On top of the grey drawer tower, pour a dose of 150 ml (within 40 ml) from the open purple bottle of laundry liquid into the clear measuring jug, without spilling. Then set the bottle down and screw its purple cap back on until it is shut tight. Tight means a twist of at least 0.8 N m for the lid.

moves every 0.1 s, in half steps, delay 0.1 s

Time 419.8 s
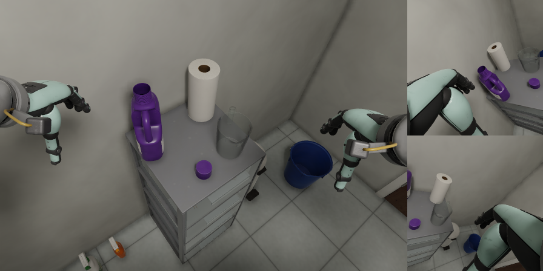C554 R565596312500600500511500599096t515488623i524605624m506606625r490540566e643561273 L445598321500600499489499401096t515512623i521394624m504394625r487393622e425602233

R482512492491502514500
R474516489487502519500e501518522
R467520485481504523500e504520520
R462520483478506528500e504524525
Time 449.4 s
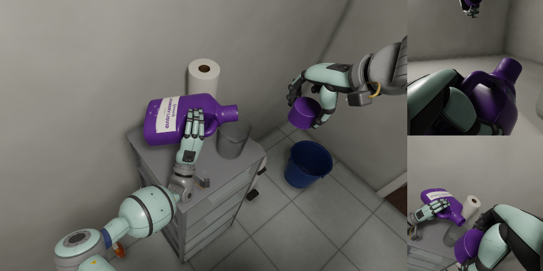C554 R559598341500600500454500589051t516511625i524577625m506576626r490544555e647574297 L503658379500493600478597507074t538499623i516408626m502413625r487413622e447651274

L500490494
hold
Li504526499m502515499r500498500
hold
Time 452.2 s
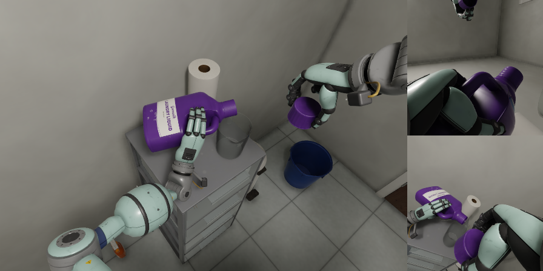C554 R559598341500600500454500589051t516511625i524577625m507576626r490544555e647574297 L503656379500494600471595506070t541497622i516410625m502415625r488419622e445649274

L502488494501500509500r500501500
L502486494501500511500r500503500
L502490494
L501492496502500505500r500501500
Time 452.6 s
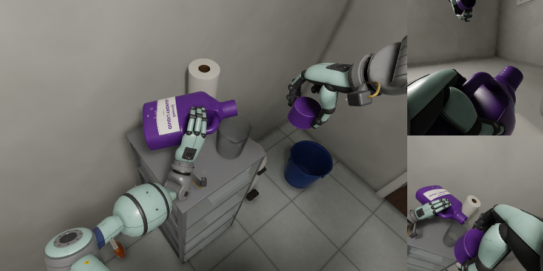C554 R559598341500600500454500589051t516511625i524577625m507576626r490544555e647574297 L503655379500495600468595505069t542497622i517411626m502416625r488420622e444648273

Lr500498500
hold
Lr500500499
Lr500505499
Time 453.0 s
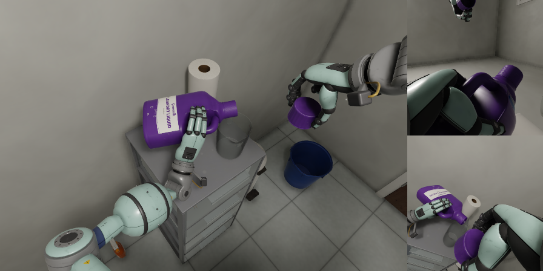C554 R559598341500600500454500589051t516511625i524577625m507576626r490544555e647574297 L503655379500494600468595505069t542497622i517411626m502416625r488418622e444648274

hold
L500490494501500509500r500501500
L502486494501500511500r500497501
hold
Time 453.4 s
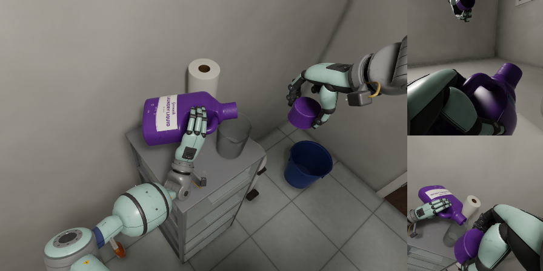C554 R559598341500600500454500589051t516511625i524577625m507576626r490544555e647574297 L503654379500495600466594505069t542498622i517411626m502416626r487420621e443647273

Lr500499500
Rt501513499 Lr500505499
hold
Lr500502500
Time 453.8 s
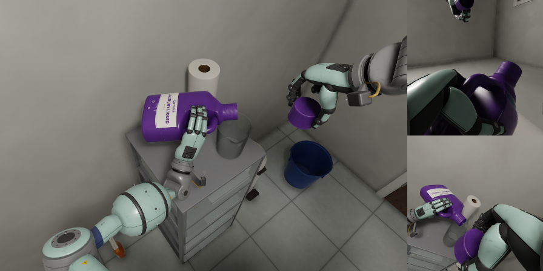C554 R559598341500600500454500589051t516511625i524577625m507576626r490544555e647574297 L503654379500495600466594505069t543498622i517411626m503416626r487421621e443647273

Lr500497501
hold
L502490494504500508500
L504488495503500510500r500502500
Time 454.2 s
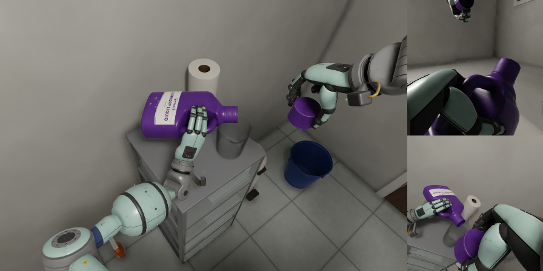C554 R559598341500600500454500589051t516511625i524577625m507576625r490544555e647574297 L504654379501495600465594505069t543498622i517411626m503417626r487419622e443647273

L502486494501500509500t480447490r500504499
L502490494502500507500
Li503526497r500498500
hold
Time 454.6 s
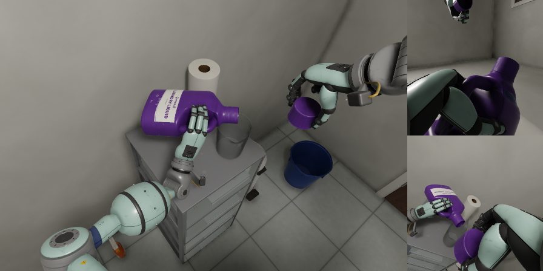C554 R559598341500600500454500589051t516511625i524577625m507576625r490544555e647574297 L504653379501495600464593505069t543498622i517412626m503417626r487422621e443647273

L500492494
Lr500501500
Lr500505499
hold
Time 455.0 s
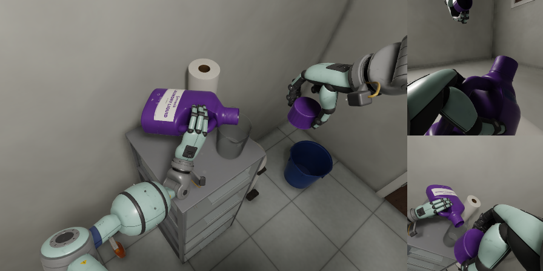C554 R559598341500600500454500589051t516511625i524577625m507576625r490544555e647574297 L504653379501495600464593505068t543497622i516412625m503417625r487419622e443647273

L500490494501500509500m502515497r500499500
L502486494502500511500
hold
Lt479447489i504526497r500501500
